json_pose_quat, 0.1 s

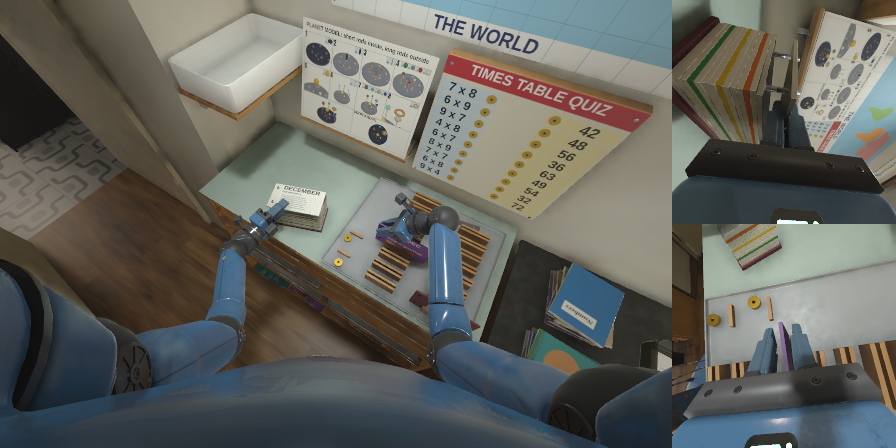R 566 -109 89, 30 57 -77, 88 -47 0, 24. L 621 223 105, 84 -55 1, -1 0 100, 9. Base. Camera 99 6 857, 52 4 -85, 8 -100 0
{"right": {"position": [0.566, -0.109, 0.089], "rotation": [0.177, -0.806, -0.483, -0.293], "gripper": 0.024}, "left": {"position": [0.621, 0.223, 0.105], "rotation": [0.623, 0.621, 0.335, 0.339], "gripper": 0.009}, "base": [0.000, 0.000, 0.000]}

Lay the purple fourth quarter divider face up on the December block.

{"right": {"position": [0.567, -0.109, 0.090], "rotation": [0.176, -0.806, -0.483, -0.294], "gripper": 0.000}, "left": {"rotation": [0.623, 0.620, 0.335, 0.339], "gripper": 0.000}}
